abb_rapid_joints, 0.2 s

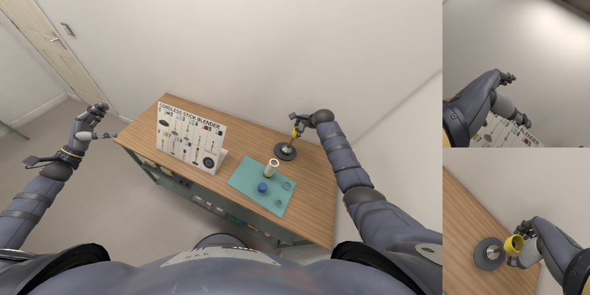R joints 31 32 -17 71 23 -61 20, 649 -402 203, 1 -1 -100, 97 -25 1, 55, tips 16 12 124, 21 82 126, 4 82 126, -12 81 122, -27 84 109. L joints -16 54 8 94 3 40 125, 502 385 436, 43 -90 6, -80 -41 -43, 96, tips 15 12 123, 21 -106 124, 4 -106 125, -13 -107 122, -28 -104 102. Torso joints 930. Camera 122 0 811, 57 0 -82, -1 -100 0
T_ROB_R: MoveAbsJ [31.2,32.0,-16.5,71.2,23.1,-60.9,20.0], vmax, fine, tool0;
T_ROB_R: g_MoveTo 55.0;
T_ROB_R: Set_thumb [15.5,11.6,124.1];
T_ROB_R: Set_index [21.0,81.5,125.5];
T_ROB_R: Set_middle [3.8,81.8,125.6];
T_ROB_R: Set_ring [-12.1,81.5,121.6];
T_ROB_R: Set_little [-27.3,84.0,109.4];
T_ROB_L: MoveAbsJ [-16.3,53.5,8.3,93.6,3.4,40.0,124.9], vmax, fine, tool0;
T_ROB_L: g_MoveTo 96.0;
T_ROB_L: Set_thumb [15.0,12.0,123.1];
T_ROB_L: Set_index [21.1,-105.6,124.2];
T_ROB_L: Set_middle [4.0,-106.2,125.3];
T_ROB_L: Set_ring [-12.6,-106.9,121.5];
T_ROB_L: Set_little [-28.1,-104.4,102.2];
Set_torso [930.0];

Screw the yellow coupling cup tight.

T_ROB_R: MoveAbsJ [33.6,36.4,-18.5,65.2,46.9,-55.4,-11.1], vmax, fine, tool0;
T_ROB_R: g_MoveTo 55.2;
T_ROB_R: Set_thumb [15.6,11.7,124.1];
T_ROB_R: Set_index [21.4,81.6,125.5];
T_ROB_R: Set_ring [-12.0,81.6,121.6];
T_ROB_R: Set_little [-27.1,83.9,109.4];
T_ROB_L: MoveAbsJ [-16.2,53.5,8.2,93.5,3.4,40.1,124.9], vmax, fine, tool0;
